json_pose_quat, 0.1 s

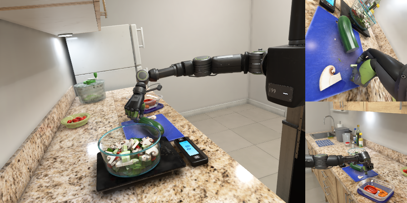R 637 -270 18, 7 -5 -100, 60 80 0, 14, tips 18 30 98, 20 70 97, 6 50 70, -12 46 64, -26 44 58. Camera 739 549 364, -21 -93 -30, -96 25 -12
{"arm": {"position": [0.637, -0.270, 0.018], "rotation": [0.040, 0.318, 0.947, -0.013], "gripper": 0.014, "thumb": [0.018, 0.030, 0.098], "index": [0.020, 0.070, 0.097], "middle": [0.006, 0.050, 0.070], "ring": [-0.012, 0.046, 0.064], "little": [-0.026, 0.044, 0.058]}}

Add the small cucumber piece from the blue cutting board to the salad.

{"arm": {"position": [0.636, -0.270, 0.009], "index": [0.020, 0.071, 0.097]}}
